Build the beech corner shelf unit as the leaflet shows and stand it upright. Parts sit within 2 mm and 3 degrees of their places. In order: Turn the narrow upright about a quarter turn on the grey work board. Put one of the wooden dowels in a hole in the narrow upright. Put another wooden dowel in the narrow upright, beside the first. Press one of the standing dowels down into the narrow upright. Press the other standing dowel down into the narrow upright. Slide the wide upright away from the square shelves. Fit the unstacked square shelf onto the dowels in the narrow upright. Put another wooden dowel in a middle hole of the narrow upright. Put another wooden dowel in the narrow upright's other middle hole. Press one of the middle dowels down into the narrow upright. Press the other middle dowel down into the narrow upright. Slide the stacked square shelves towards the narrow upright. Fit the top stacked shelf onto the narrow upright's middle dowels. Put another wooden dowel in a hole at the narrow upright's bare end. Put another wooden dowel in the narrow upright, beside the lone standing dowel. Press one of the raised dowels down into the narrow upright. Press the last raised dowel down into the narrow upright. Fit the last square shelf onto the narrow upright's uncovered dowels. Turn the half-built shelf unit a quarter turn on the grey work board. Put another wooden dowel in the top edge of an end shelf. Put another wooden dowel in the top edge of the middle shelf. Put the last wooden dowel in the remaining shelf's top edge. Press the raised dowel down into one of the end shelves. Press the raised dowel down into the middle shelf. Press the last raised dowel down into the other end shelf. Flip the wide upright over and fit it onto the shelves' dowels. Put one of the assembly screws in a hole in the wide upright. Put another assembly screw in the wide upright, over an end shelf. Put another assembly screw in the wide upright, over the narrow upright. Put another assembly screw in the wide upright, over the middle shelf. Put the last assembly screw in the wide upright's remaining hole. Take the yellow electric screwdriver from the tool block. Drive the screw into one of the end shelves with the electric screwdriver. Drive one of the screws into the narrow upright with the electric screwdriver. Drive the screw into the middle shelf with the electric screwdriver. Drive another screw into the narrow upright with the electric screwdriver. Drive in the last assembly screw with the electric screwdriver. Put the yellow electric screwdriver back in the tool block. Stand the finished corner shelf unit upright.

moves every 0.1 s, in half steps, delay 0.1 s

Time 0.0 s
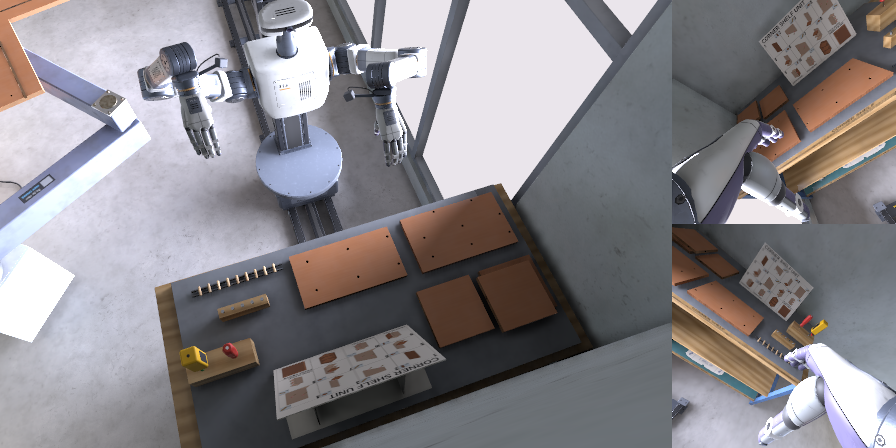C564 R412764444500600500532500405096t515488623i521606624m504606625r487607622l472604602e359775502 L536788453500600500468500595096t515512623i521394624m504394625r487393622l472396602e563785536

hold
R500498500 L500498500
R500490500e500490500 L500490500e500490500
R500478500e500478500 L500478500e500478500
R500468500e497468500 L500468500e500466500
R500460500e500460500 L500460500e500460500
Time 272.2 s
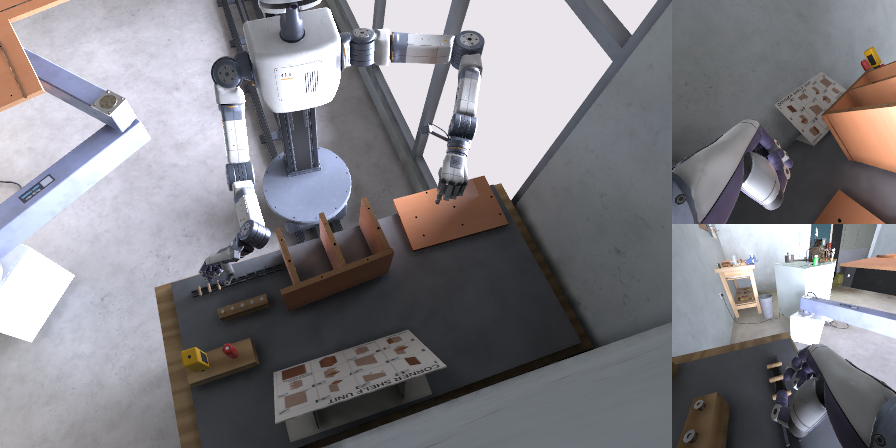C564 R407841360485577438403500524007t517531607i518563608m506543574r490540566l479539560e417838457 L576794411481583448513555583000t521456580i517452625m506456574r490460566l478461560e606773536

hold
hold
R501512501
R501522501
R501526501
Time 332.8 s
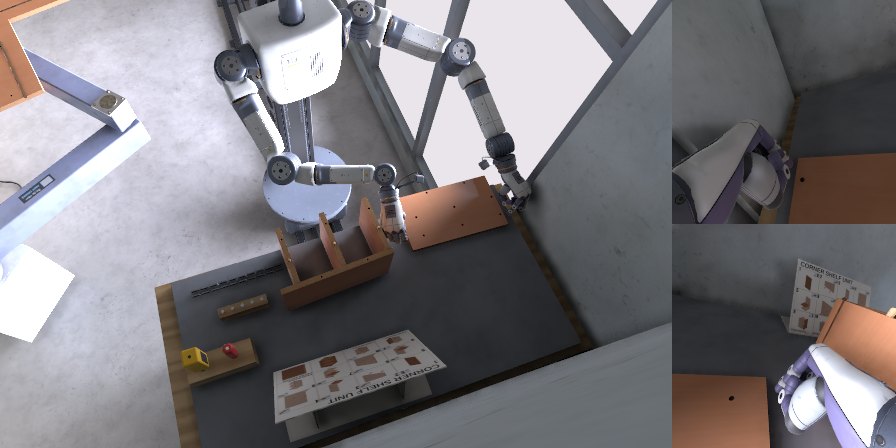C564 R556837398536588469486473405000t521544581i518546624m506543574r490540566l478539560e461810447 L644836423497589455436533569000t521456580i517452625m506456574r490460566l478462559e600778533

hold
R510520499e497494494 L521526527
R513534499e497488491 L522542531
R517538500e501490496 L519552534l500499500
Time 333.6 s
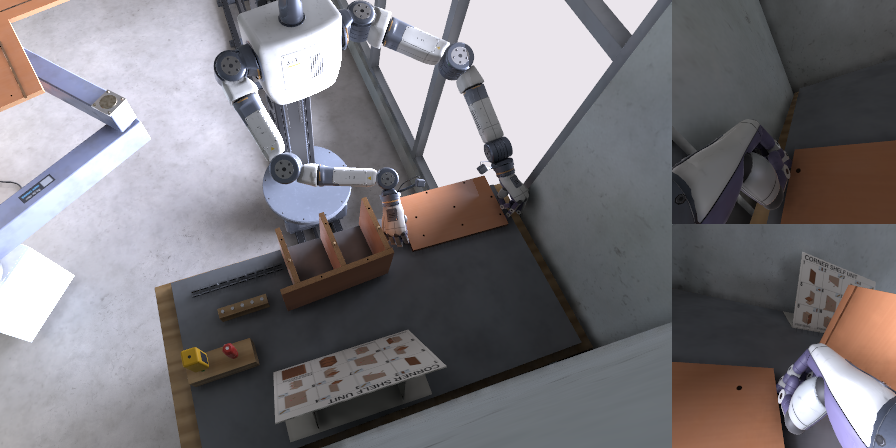C564 R559844398536588469486473405000t521544581i518547624m506543574r490540566l478539560e463807446 L644842423497590456434531569000t521456580i517451625m506456574r490460566l477461560e599780532

R535502510e523480503 L481518524
R538502513i500501500e527482507 L474516519496502515500l501501500
R539498515e528482509 L470510509i501504499
R537484515e521472499 L472494502i501509498e508490517
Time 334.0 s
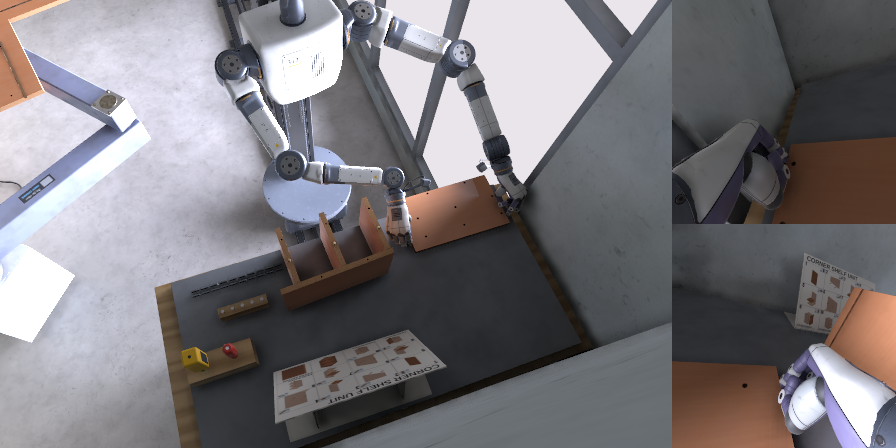C564 R562844399534588468485472405000t521544581i516554626m506543574r490540566l478539560e467803447 L643843427494589455431529566000t521456580i515440627m506456574r490460566l478461560e601781537

R529464513i501493498e513462487 L470474492i502512497e507480513
R524440510i501492498e507448479 L471448487i503516496e505472511
R518422510i501491498e506434475 L466430488i503518495l499500500e508468514
R517410512i502490497e503432475 L465416490i503520495
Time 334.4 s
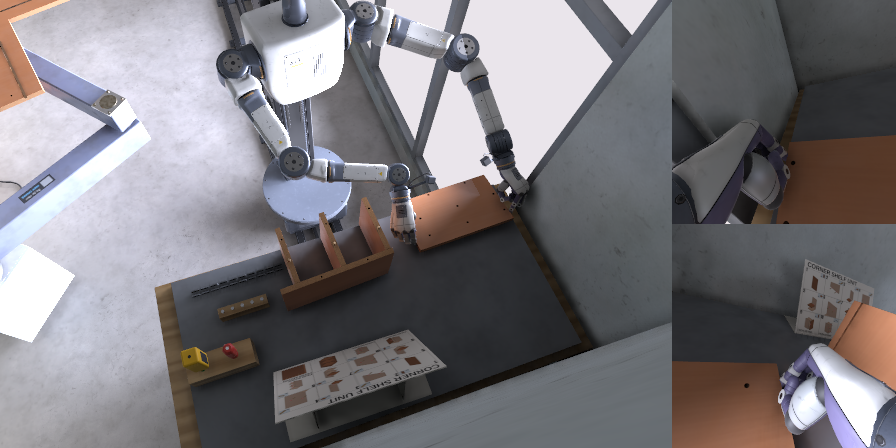C564 R564835398534589469485472405000t521544581i515559627m506543574r490540566l478539560e468794442 L643834428492589454430528566000t521456580i515438628m506456574r490460566l478462559e602776540

R517406514i502486496e506430477 L466412494i504521494
R518402516i503483495e503426480 L467404498i504521494
R517394514i503480495e503434486 L466394502i504522493
R515388516i504478494e503426489 L463388502i504522493
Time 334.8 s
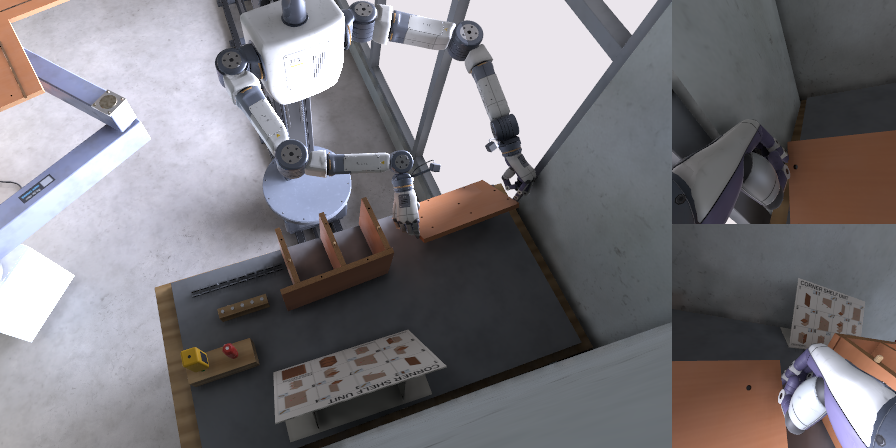C564 R563816398534589468484472405000t521544581i515563628m506543574r490540566l478539560e467780437 L642816430492589455430527566000t521456580i516444627m506456574r490460566l478462559e604768547

R514386514i504476493e506420492 L462386495i503521493
R514382503i504474492e507424496 L464380480i503521492
R517382495i505473492 L461378465i501520491
R519380490i505470491 L456376451i500514493
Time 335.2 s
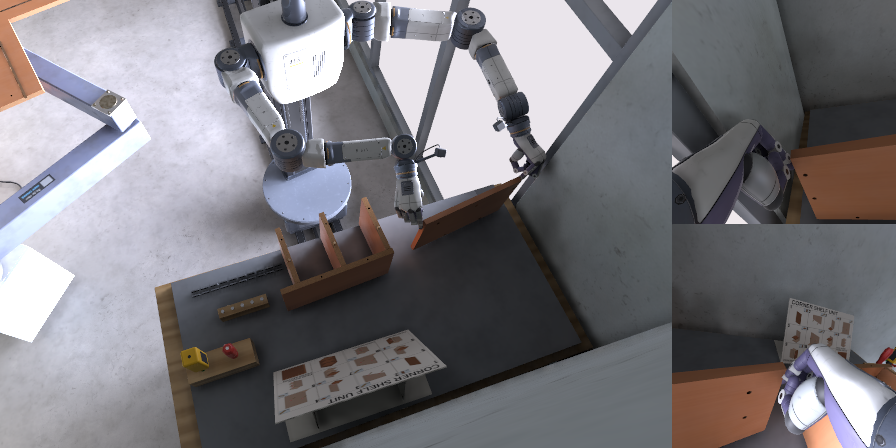C564 R562793395534589468483472405000t521544581i515563628m506543574r490540566l478539560e467765435 L641794430492589455430527566000t521457580i519457623m506456574r490460566l478462559e605760548

R516380488i505469489e507416510 L460376450i502513493
R516380490i502468488e507402516 L458376448i503514493
R516374488i504469488e511408523 L457372450
R514376486i506469487e518430527 L456372448i503512494
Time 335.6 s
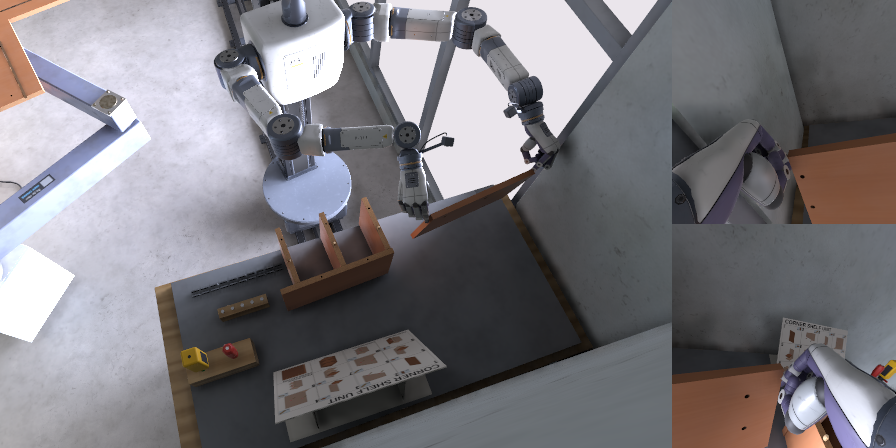C564 R561770387533589468483472405000t521544581i516556627m506543574r490540566l478539560e467748437 L640771424491589455430527566000t521456580i518455624m506456574r490460566l478462559e602752539

R509386483i506471488e514444526 L449382444i503512494
R481414477i506470486 L422408437i503513494
R451444470i506470486 L392436429
R428470464i506470485 L368464424e470468451
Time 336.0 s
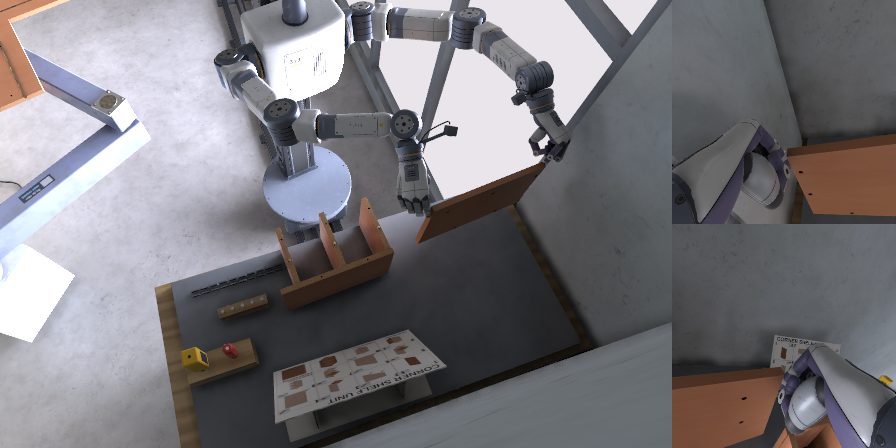C564 R553753378533589468484472405000t521544581i516552626m506543574r490540566l478539560e462740437 L633754415491589455430526566000t521456580i517450625m506456574r490460566l478462559e597744528

R419486462i506470485 L356480423e470472454
R417496463i506471485 L353490426e468478453
R419498465 L354492427e464480446
R421496465 L355492428e458480443
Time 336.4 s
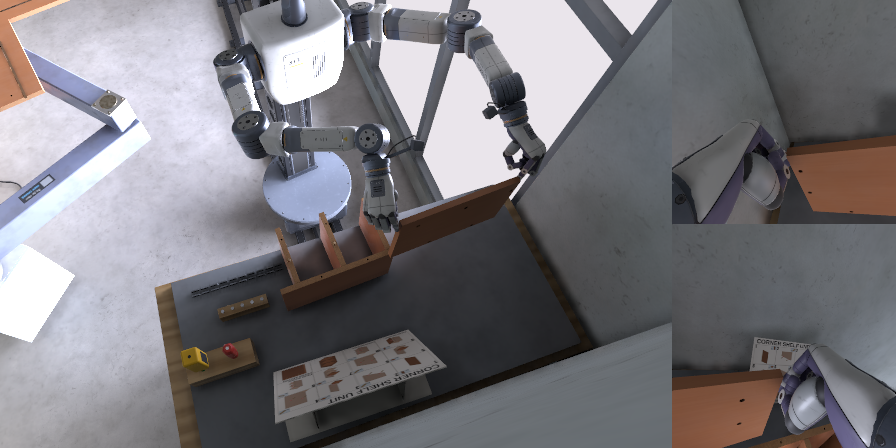C564 R531752366534589468484472405000t521544581i517548625m506543574r490540566l478539560e442742428 L612752401491589455430527566000t521456580i516448626m506456574r490460566l478462559e592740520

R421496465 L355492431i504519492
R421496465 L353492431
R421496465 L353492431i504520492
R421494462 L353494431e432482432
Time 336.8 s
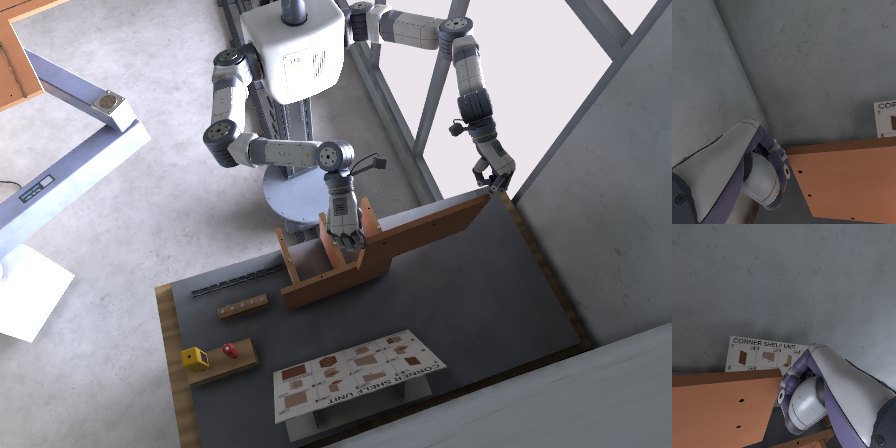C564 R510752354534589469484473405000t521544581i517547624m506543574r490540566l478539560e425745424 L590752389491589455430527566000t521456580i516448626m506456574r490460566l478462559e583737508

R421494462 L351494433i505522491
R423494463 L350492434
R427496465e448508503 L352492437i504518492
R437496466 L361496440
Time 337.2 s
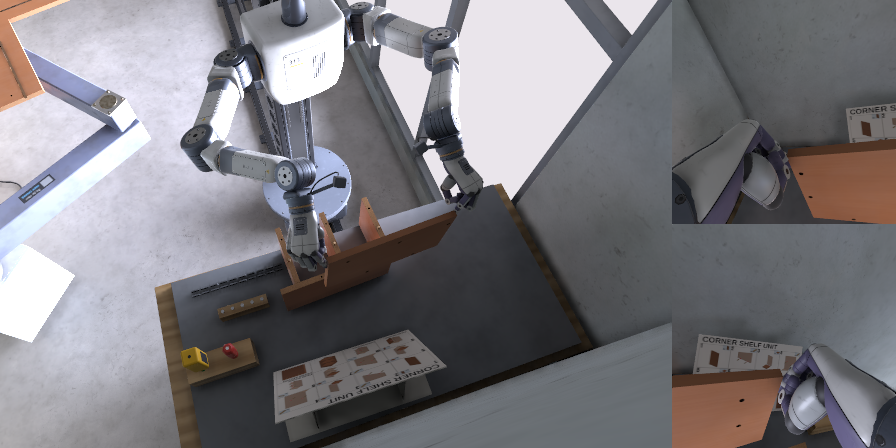C564 R488753342534589469484473405000t521544581i517547624m506543574r490540566l478539560e411748424 L569752377491589455430527566000t521456580i517452624m506456574r490460566l478462559e569735496

R448498469 L372500446
R461502474i505475486 L385506450i504518492
R472508480 L396512456
R487522490 L411526466e438510471
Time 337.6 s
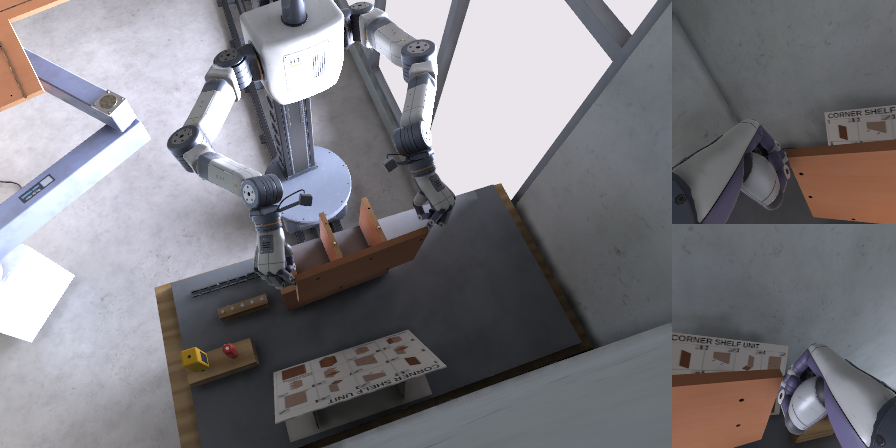C564 R472755333534589469484473405000t521544581i517547624m506543574r490540566l478539560e403751425 L554754367491589455430527566000t521456580i517452624m506456574r490460566l478462559e554737486

R503536497i505476486 L424540476i504517492e461514480
R520546506 L442550486e486526486
R531546512 L453550492e500534489
R535528516 L459532495
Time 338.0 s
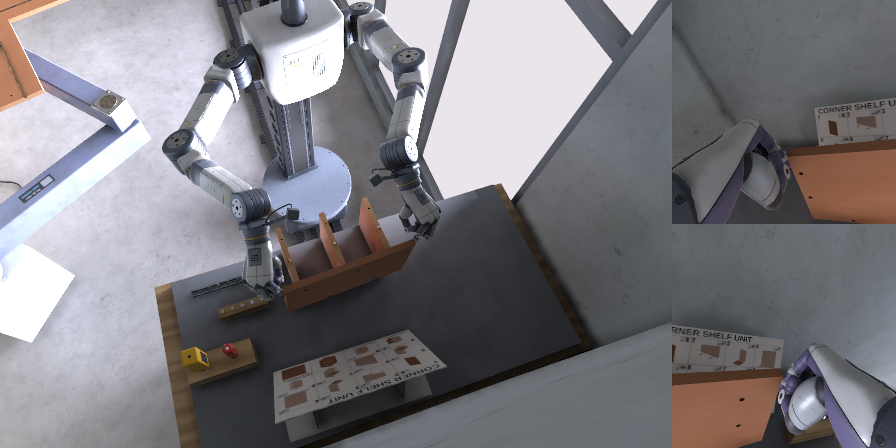C564 R468765330534589469484473405000t521544581i517547624m506543574r490540566l478539560e399756425 L549765364492589455430527566000t521456580i517451625m506456574r490460566l478462559e553742484

Ri505476487 Li504519491
Li504520491
hold
Ri506474486
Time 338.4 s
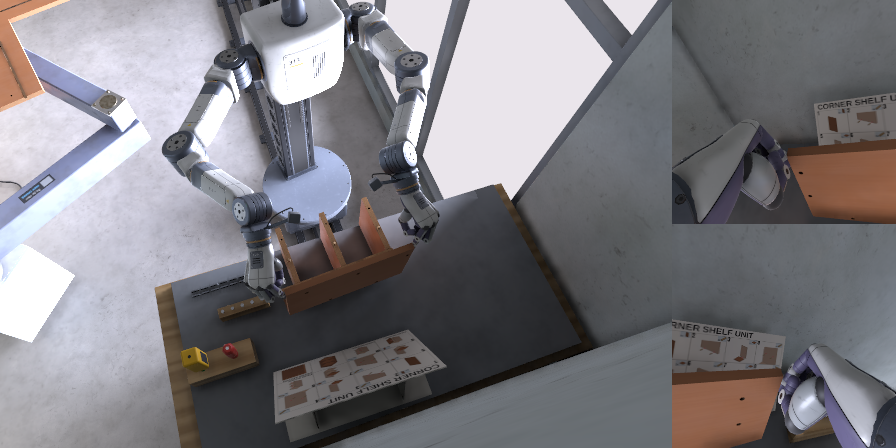C564 R468766330534589469484473405000t521544581i517549625m506543574r490540566l478539560e399757425 L549766364492589455430527566000t521456580i517451625m506456574r490460566l478462559e553743484

Li504520491
hold
Ri506473485 Li504519491
hold
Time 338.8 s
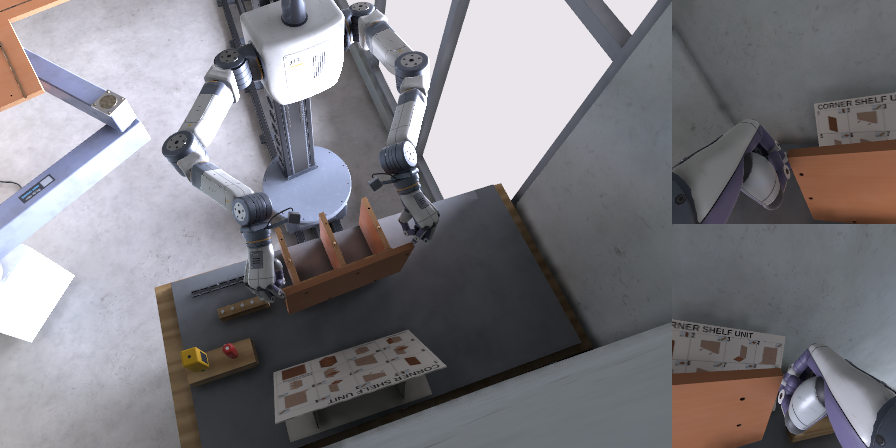C564 R468766330534589469484473405000t521544581i517549625m506543574r490540566l478539560e399757425 L549766364492589455430527566000t521456580i517453624m506456574r490460566l478462559e553743484

Ri506472485 Li504517492
R535492516
Ri506473486
hold
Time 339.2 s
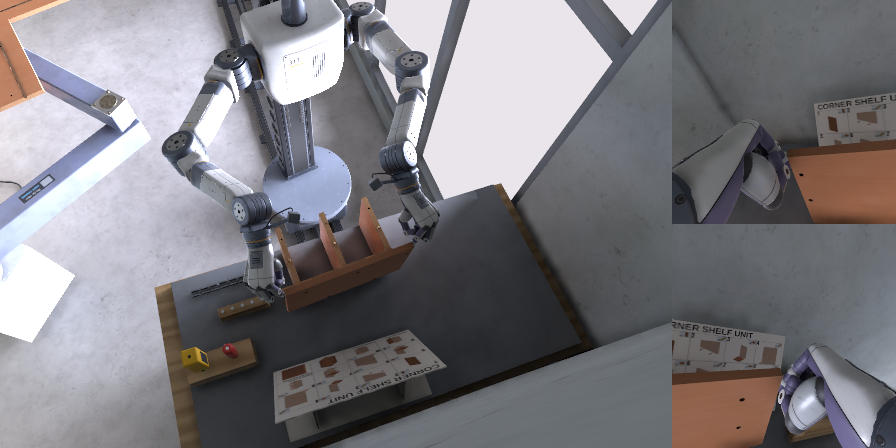C564 R468766330534589469484473405000t521544581i517547624m506543574r490540566l478539560e399757425 L549766364492589455430527566000t521456580i517453624m506456574r490460566l478462559e553743484

hold
Ri505476487
hold
hold
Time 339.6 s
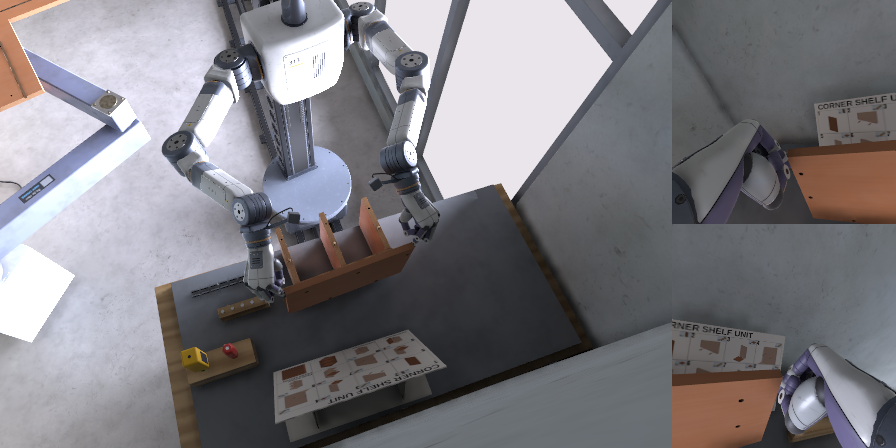C564 R468766330534589469484473405000t521544580i518546624m506543574r490540566l478539560e399757425 L549766364492589455430527566000t521456580i517452625m506456574r490460566l478462559e553743484

hold
Ri505477487
hold
Ri505478488
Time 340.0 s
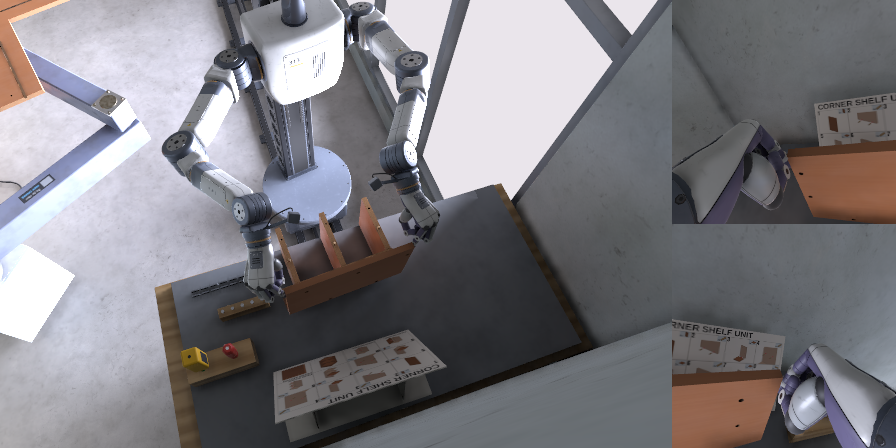C564 R468766330534589469484473405000t521544580i517547624m506543574r490540566l478539560e399757425 L549766364492589455430527566000t521456580i517452625m506456574r490460566l478462559e553743484

hold
hold
R528488526 L450488506
R518484544i505476487 L442478523
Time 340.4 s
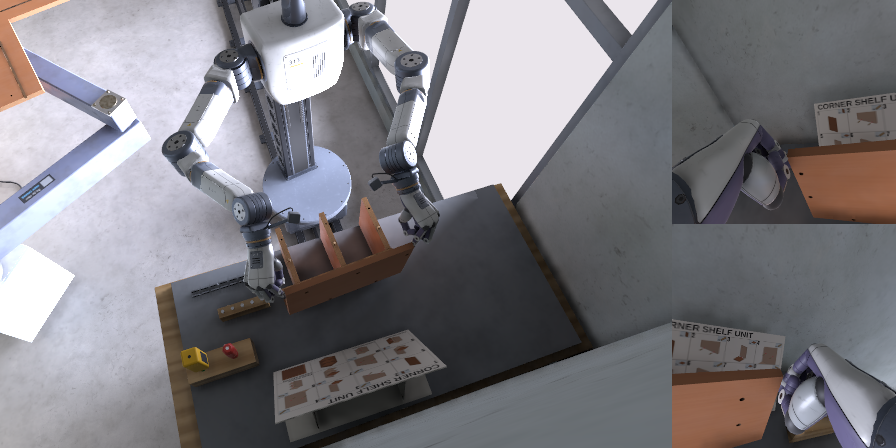C564 R468766331533589469484473405000t521544580i517549625m506543574r490540566l478539560e398757425 L549766365492589455430527566000t521456580i517452625m506456574r490460566l478462559e554743484

R509480561e464494512 L434470539i504518491
R505478568e457494516 L431468547
R505482571i505474486e456498518 L430478551
R507492574 L433490554
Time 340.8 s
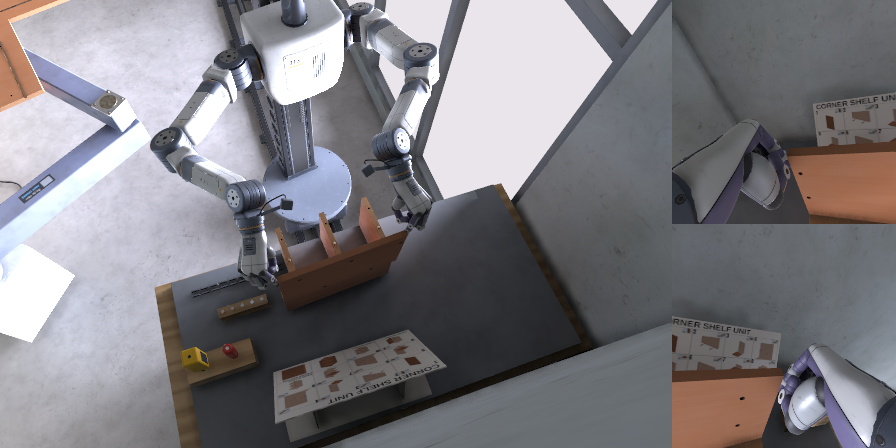C564 R462764341534589468484472405000t521544580i517549625m506543574r490540566l478539560e388756429 L543762374492589454430527566000t521456580i517450625m506456574r490460566l478462559e561738489

R506504578 L435504560
R504510579 L438512563
R502516582i506473486 L440518567
R499524582i506472485 L442524570e525494523
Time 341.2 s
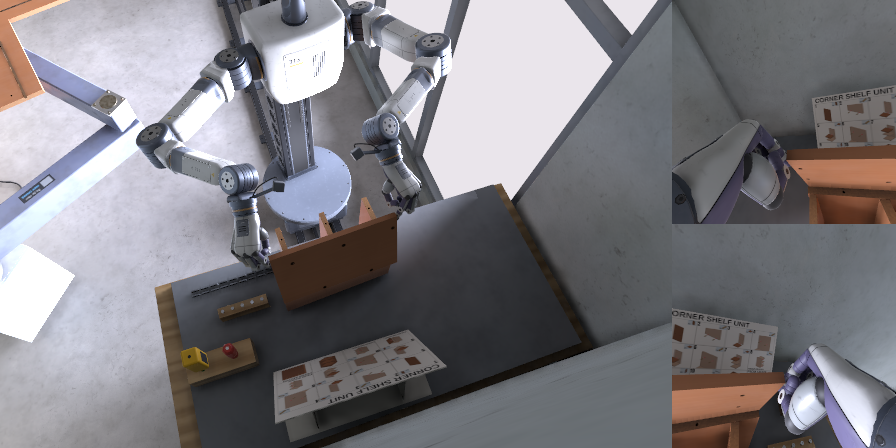C564 R457767353534589468484472405000t521544580i517550625m506543574r490540566l478539560e377759434 L538765387492589454430527566000t521456580i517449625m506456574r490460566l478462559e570736496

R496530579 L445530567e521494522
R495536575 L448534564i504521490
R496538571i506472485e456508535 L451538561i504522490
R499540568i506472485e460504533 L454540556
